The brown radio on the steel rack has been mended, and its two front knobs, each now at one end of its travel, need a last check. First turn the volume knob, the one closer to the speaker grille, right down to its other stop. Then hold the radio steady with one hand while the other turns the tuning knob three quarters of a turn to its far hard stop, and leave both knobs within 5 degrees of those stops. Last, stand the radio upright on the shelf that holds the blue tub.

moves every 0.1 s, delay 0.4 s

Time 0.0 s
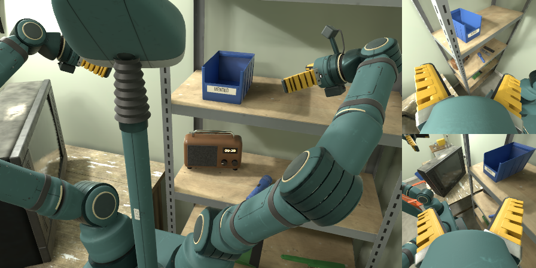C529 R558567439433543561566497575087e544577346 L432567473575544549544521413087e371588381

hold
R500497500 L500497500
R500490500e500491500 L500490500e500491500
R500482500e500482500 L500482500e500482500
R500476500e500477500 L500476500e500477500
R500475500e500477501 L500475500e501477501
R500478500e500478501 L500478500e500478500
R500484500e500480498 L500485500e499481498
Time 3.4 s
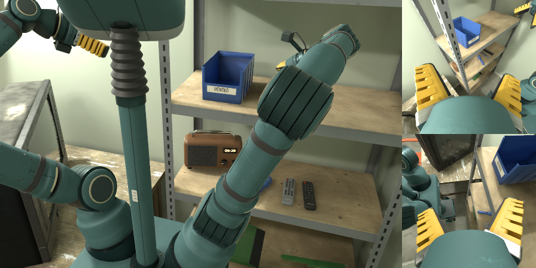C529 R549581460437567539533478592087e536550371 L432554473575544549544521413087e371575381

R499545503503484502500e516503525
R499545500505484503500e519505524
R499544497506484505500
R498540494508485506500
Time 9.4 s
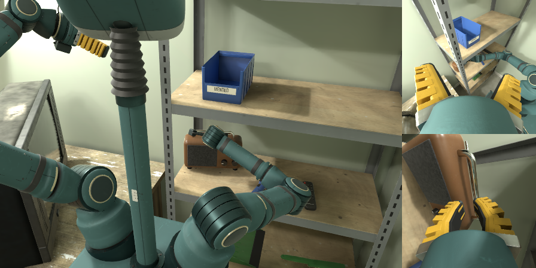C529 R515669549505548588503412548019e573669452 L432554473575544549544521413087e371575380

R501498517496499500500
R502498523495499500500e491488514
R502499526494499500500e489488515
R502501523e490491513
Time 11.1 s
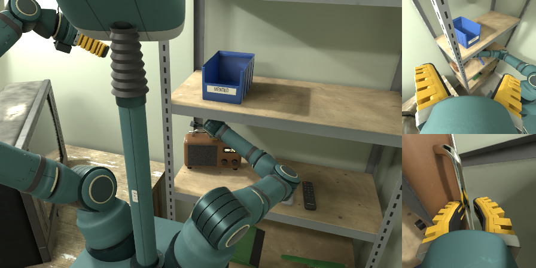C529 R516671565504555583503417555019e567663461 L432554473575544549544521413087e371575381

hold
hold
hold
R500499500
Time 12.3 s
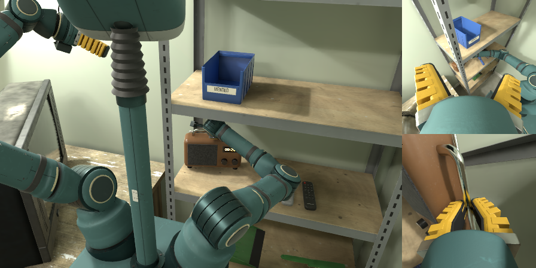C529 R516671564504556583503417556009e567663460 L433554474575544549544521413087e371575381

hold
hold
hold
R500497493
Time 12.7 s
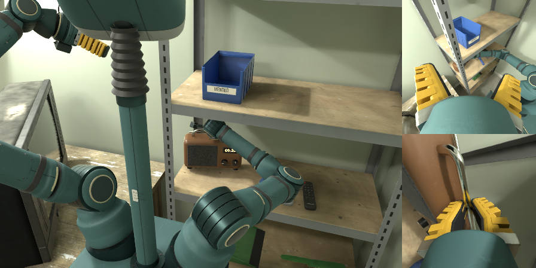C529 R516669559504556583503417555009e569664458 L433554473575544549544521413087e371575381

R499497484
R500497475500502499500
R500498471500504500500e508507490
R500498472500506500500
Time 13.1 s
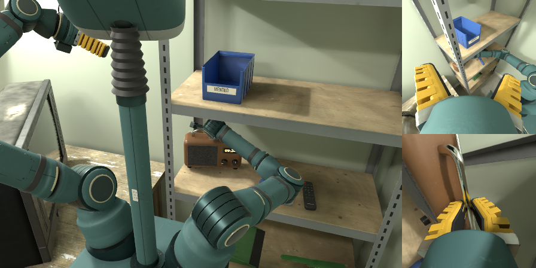C529 R516669559504555583503417555009e570664458 L433554474575544549544521413087e371575381

R500498475500506500500
R501497476500507500500
R501498476500507500500e503506494
R501498476500507500500
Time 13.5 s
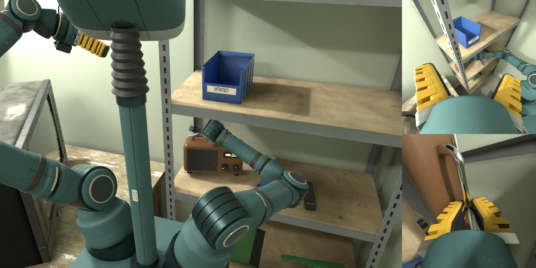C529 R516670548508555583505417555009e573666454 L433554473575544549544521413087e371575381

R500498476500507500500
R500498475500507500500
R500498476500506500500
R501498481500505500500
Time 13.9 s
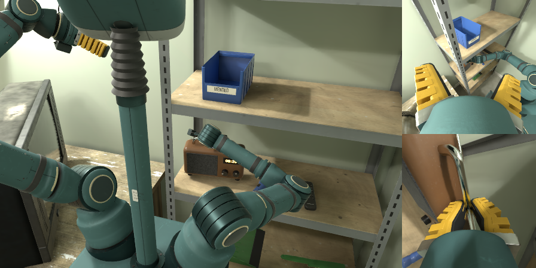C529 R516669539517555582511417554009e574668452 L433554473575544549544521413087e371575381

R500498487500504500500e502497500
R500501494e503492501
R500503498e504492500 L501501500500501500460
R501504502e503497499 L508506500501504503460
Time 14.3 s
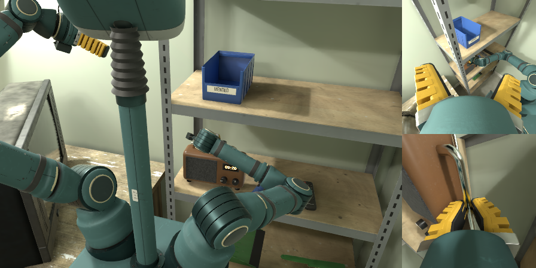C529 R517670529525555580516417553009e575669451 L433554473575544549544521413087e371575381

R501506504500500500511e501499500 L517512501502507506460
L526521503503511508460
L532529504504514510460
R500502501 L533535506504514510468
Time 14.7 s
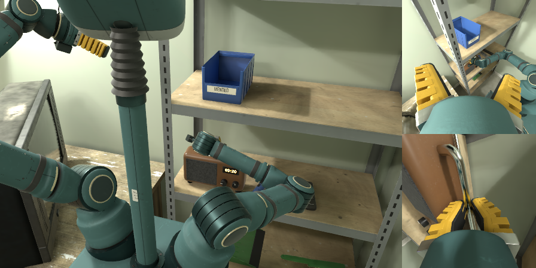C529 R517672529526555579517417553009e576667451 L435555474576546547541523411077e371574381

L533539506505514509500
R499501497 L532543506506514509500e495493525
R498498493 L531545507507513509500e496492526
R496494487 L528546508507511508500
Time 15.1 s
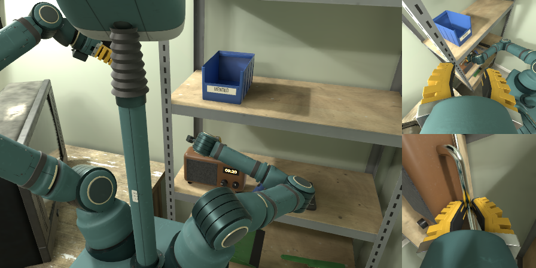C529 R517671529525555579517417553019e576666451 L448568475577554535520532407048e370572389

R494489482501501500500 L528546507507510507500
R494480480505501501500e500498501 L526545508508508506500
R493471480509502503514e500498501 L526547510508507506500
R492470480512503505500e498499502 L525546511508506506500
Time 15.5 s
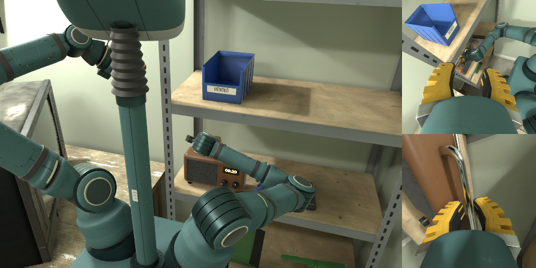C529 R516670526525555579517417553019e576666450 L459584478576559527500541409033e369568400

R489474480514504506500e494501505 L525546511508504506500
R488488482515505507500 L525547512509503506500
R489505487515506507500 L525545514509501506500
R492523492514506508500 L525544516509500507500
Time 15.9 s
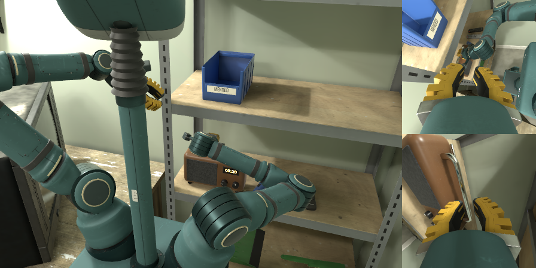C529 R513660518525547584521412543024e576665451 L470603481573563526487550415019e374562411

R495535494513506508500 L525543516509499507500
R498536495511504507500 L520533513507498505500
R500530495509503506500 L513522510505498503500
R502525496507502506500e502520482 L509516508504498502500
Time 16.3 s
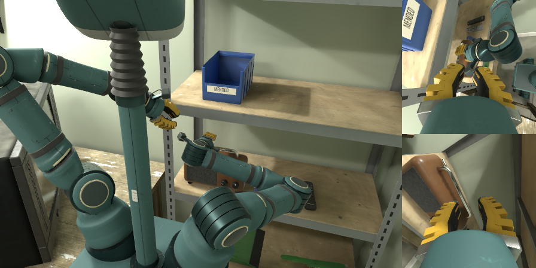C529 R508660512528531591533408521035e573671451 L481623487568566532479559422019e387554426

R504527495507502507500 L509516507503497503500
R508535493509502509500 L511518508504497503500e523498520
R511541490511502511500e508519468 L514520511505496504500e526500526
R513539488512502512500e512507473 L518528515506494506500
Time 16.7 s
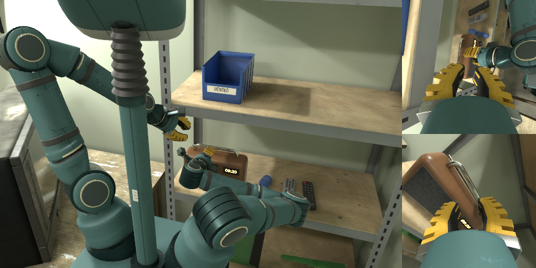C529 R508675510530520593544410505035e573680444 L488635491563567539477565427019e401550435

R515537487512501512500e513504473 L524534519508492509500
R517534486511501512500e511508469 L528535523509490510500
R517529485510501512500e508511468 L529534524509488510500
R513521487509500510500 L527529524508486510500
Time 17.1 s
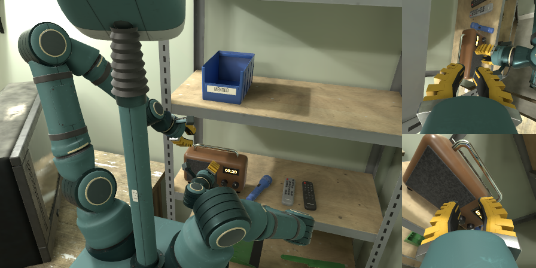C529 R512689506531511594556417492035e577687432 L493643495557568546477567430019e413549446

R510514491507500507500 L524524522507486510500
R506507495 L519518518506489508500
L514512513504492506500
L507505507502495503500
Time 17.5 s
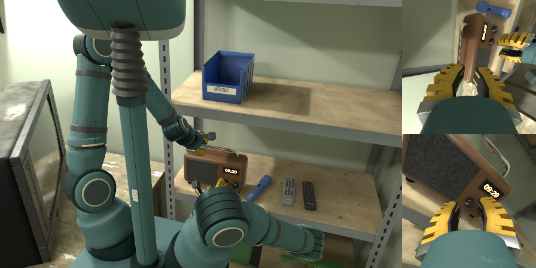C529 R518701500531502595568430479035e580690420 L505657505537568563478572434019e441554459

hold
hold
hold
hold
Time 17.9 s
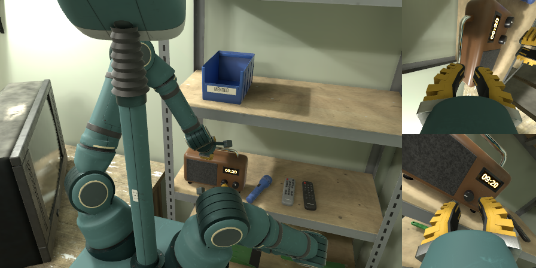C529 R520703499531500595570432477035e581691417 L511663511523567570479574436019e456559461

R502501506500500501500 L503503511
R504501512 L507506522
R506501518 L510510531500500499500
R506501520 L512510533501500499500
R505500517 L509510528
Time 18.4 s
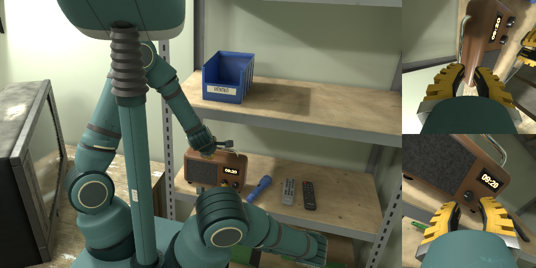C529 R521703500531500595570433477035e581691418 L512663514523567571479574436019e457560461

R504500514 L507510522
R504500512 L505511516
R503500511 L504511512
R503500509 L503509509
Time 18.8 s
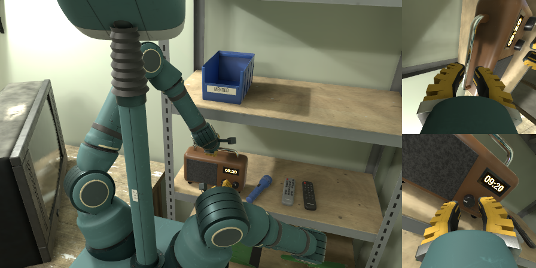C529 R523703508531500595571433477035e581689421 L516668526523567571480575437019e461566468

R502500506 L502506507
R501500503
hold
R500501501
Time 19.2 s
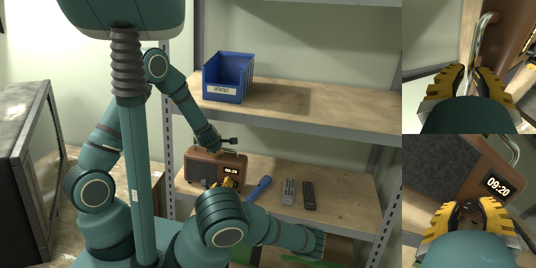C529 R524703512531500595571433477035e581689423 L518672531523566571480575437018e464570472

L500502502500500500482
hold
hold
hold
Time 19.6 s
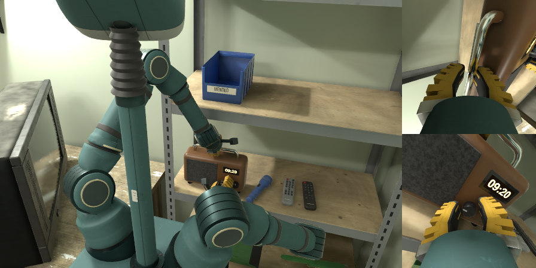C529 R524703512531500595571433477035e581688423 L518672531523567571480575437019e464570472

hold
hold
hold
L499500499
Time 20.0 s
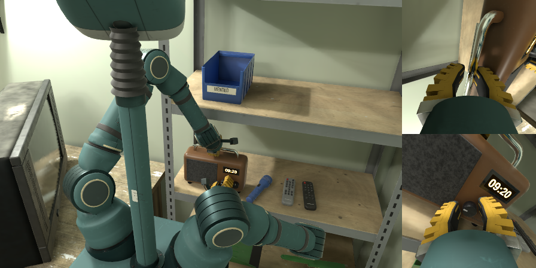C529 R524703512531500595571433477035e580688423 L518672531523567571480574436011e464571472

L499501498
hold
hold
L500500501
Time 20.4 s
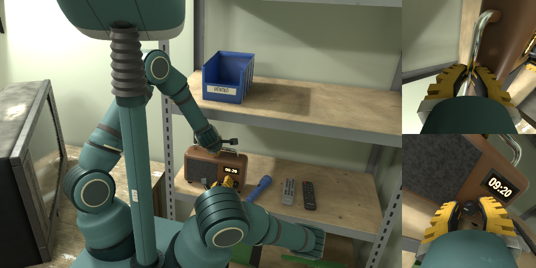C529 R524703512531500595571433477035e580688423 L518672531523567571480575437008e464571472

hold
R500500500500500500475
hold
hold
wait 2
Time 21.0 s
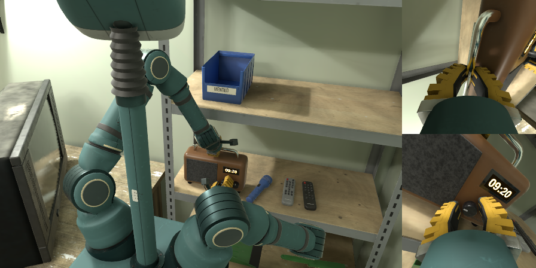C529 R524703512531500595571433477035e581688423 L517673531523567571480575437008e464571472

hold
R500500502499500497500
R500501502493500478500
R499502502486499458500
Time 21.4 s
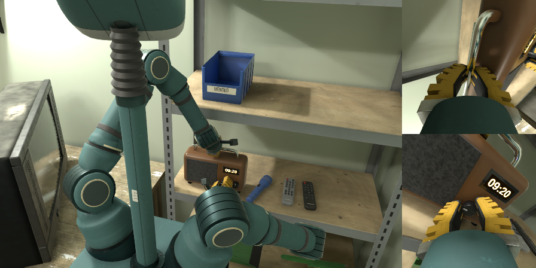C529 R524703512531500595571433477023e581688423 L517673531523567571480575437008e464571472

R499502502483499447500
R499503502482500444500
R500503502483500444500
R500503502482500443500
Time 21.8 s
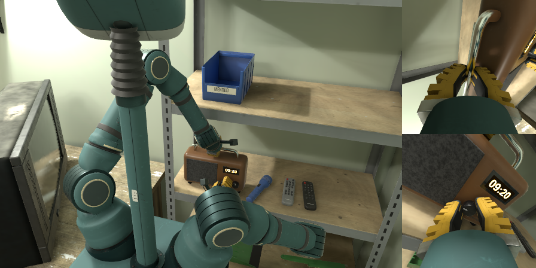C529 R524703512531500595556419482023e582683428 L517673531523567571480575437008e464571472

R501503501482500444500
R501502501483500448515
R501502501489500466500
R501501502495500486500
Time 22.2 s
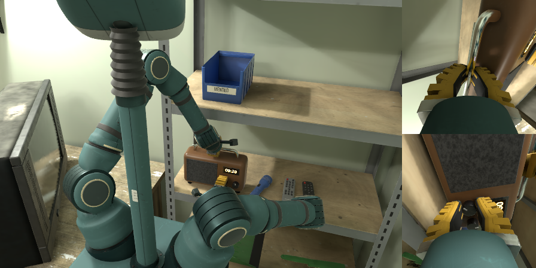C529 R524704512531500595472405509023e582668443 L517673530523567571480575437008e464571472

hold
R500500501
hold
R500500500501500504500
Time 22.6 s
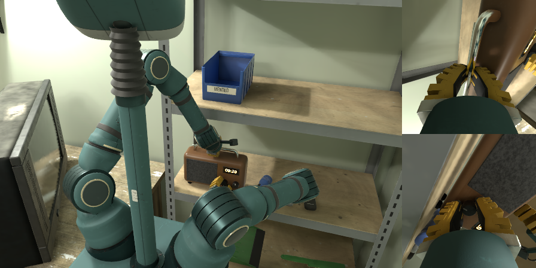C529 R524705512531500595431432522023e578658452 L517673531523567571480575437008e464571472

R499500500507500522500
R499499500513500542500
R499498500517500553500
R500497500518500555500
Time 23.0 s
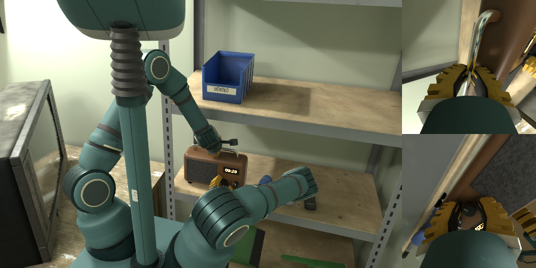C529 R524705512531500595430432523034e578658452 L517673531523567571480575437008e464571472

R500498500517500554500e505539463
R500498500517500555500
R501498499518500555500
R501498500517500551500
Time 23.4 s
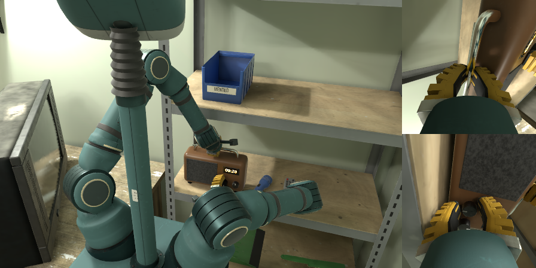C529 R524704513531500595491400503034e582671440 L517673531523567571480575436008e464571472

R501499500511500533500
R500499500504499512500
hold
R500501500500500500476
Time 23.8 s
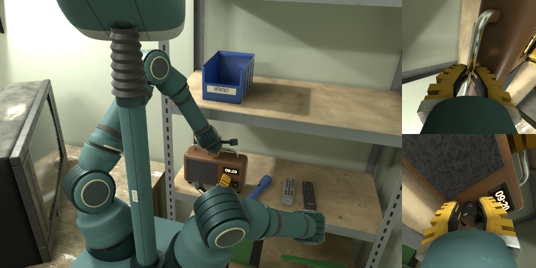C529 R524703512531501595564426480034e581687425 L517673531523567571480575436008e464571472

hold
hold
hold
hold
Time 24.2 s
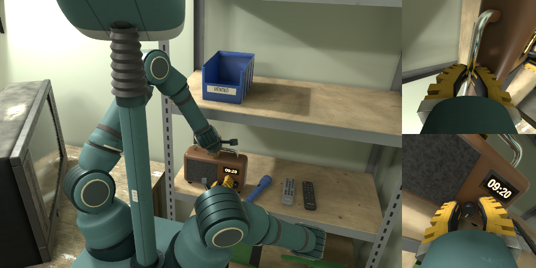C529 R524703512530500595571434478034e581689423 L517673531523567571480575437008e464571472

R500500500
R500500501499500496500
R500501501493500478500
R499502501487500457500
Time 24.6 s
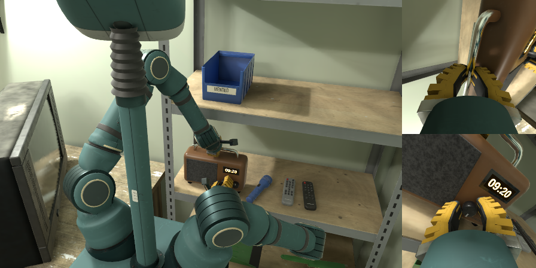C529 R524703512531501595571433478024e581689423 L517673531523567571480575437008e464571472

R499502502484500446500
R499502501483500445500
R500502501482500445500
R500502501481500444500
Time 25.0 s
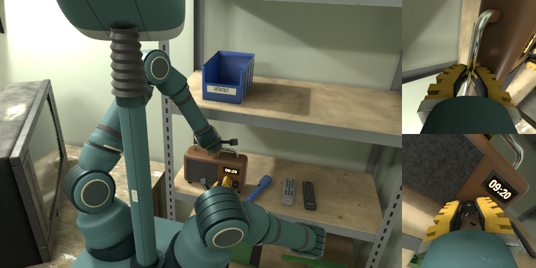C529 R524704512531501595556419483023e582683428 L517673531523567571480575437008e464571472

R501502501482500443500
R501502501484500448515
R501501501489500466500
R500501501495500486500
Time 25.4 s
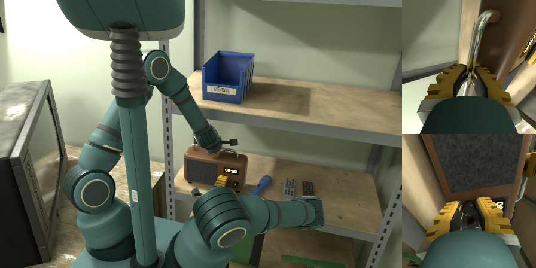C529 R524704512531500595471405510023e582668443 L517673531523567571480575437008e464571472

hold
hold
hold
R500500500501500504500
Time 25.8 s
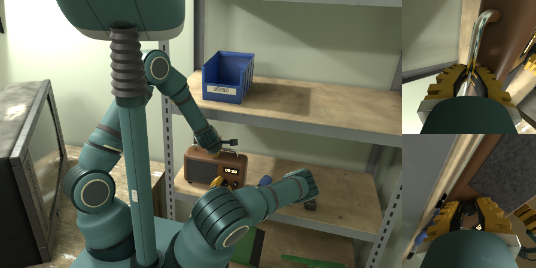C529 R524705512531500595430432523026e578658452 L517673531523567571480575437008e464571472

R500499500507500522500
R499499500513500542500
R499498500517500553500
R500497500517500555500
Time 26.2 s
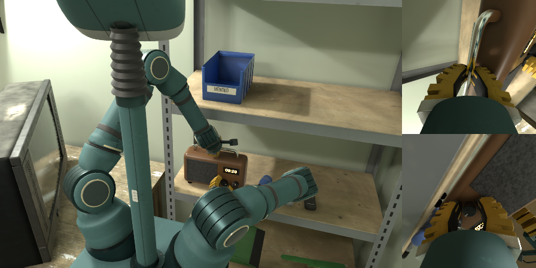C529 R524705512531500595430432523034e578658452 L517673531523567571480575436008e464571472

R500498500517500554500e506538462
R500498499518500555500
R501498499518500555500
R501498500517500552500
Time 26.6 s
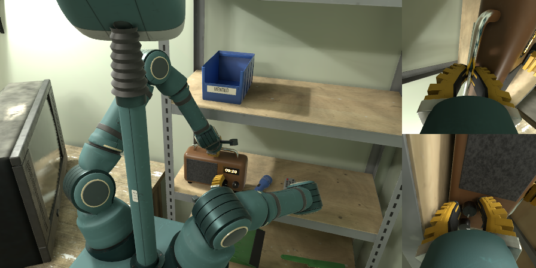C529 R524704513531501595481402507034e582671440 L517673531523567571480575436008e464571472

R501499500511500532500
R500500500505500512500
R500500500
R500500500500499500476
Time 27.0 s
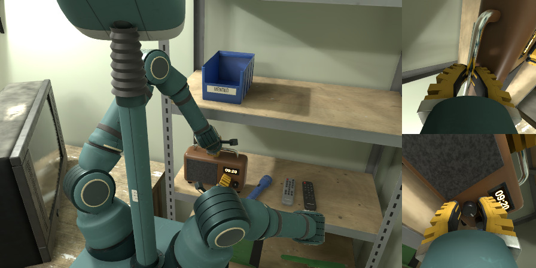C529 R524703512531501595563425480034e581687425 L517673531523567571480575436008e464571472

hold
hold
hold
hold
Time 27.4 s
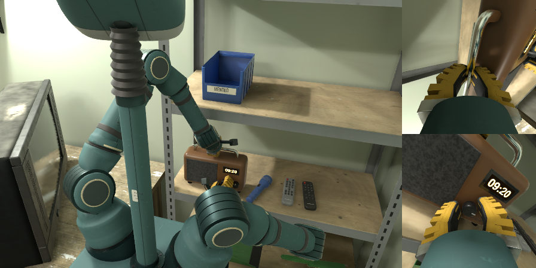C529 R524703512531500595571434477034e581689423 L517673531523567571480575436008e464571472

hold
R500500501499500496500
R499501501493500478500
R499502501487500457500
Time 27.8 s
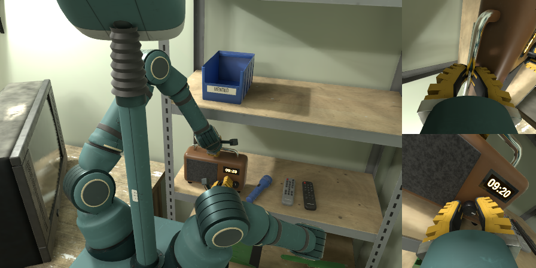C529 R524703512530500595571433478023e581689422 L517673531523567571480575437007e464571472

R499502501483500447500
R499502501482500443500
R500503501482500443500
R500502501482500445500
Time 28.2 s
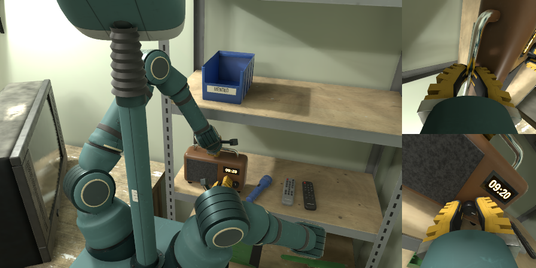C529 R524703512531500595557420482023e582683428 L517673531523567571480575437007e464571472

R501502501482500444500
R501502501483500447515
R501501501489500466500
hold
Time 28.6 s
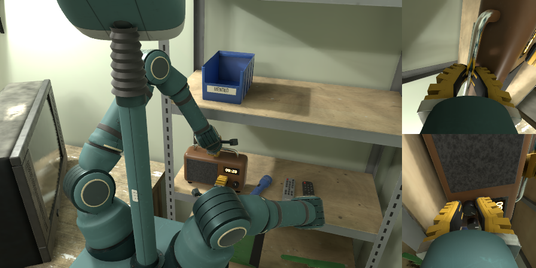C529 R524704512531500595481402506023e582668443 L517673531523567571480575437007e464571472

R500501501499500497500
hold
hold
hold
